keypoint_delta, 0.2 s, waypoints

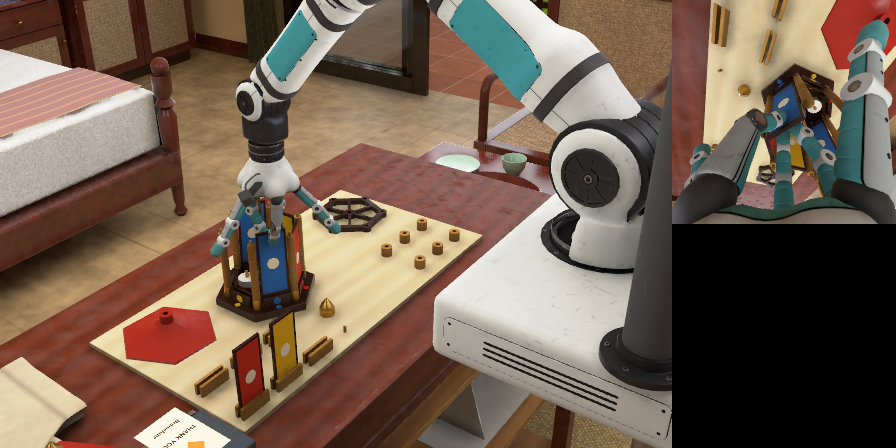R -140 705 1240, -2 100 -2, -34 1 94, 5, tips 0 -9 147, 105 -34 136, 6 8 148, -7 9 147, -106 -34 135. Base. Camera 875, -2 49 87, 100 4 0

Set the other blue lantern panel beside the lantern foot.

R500506500498500504502500495t500504499i504499497m497496498r502498499l500500500 B500500500
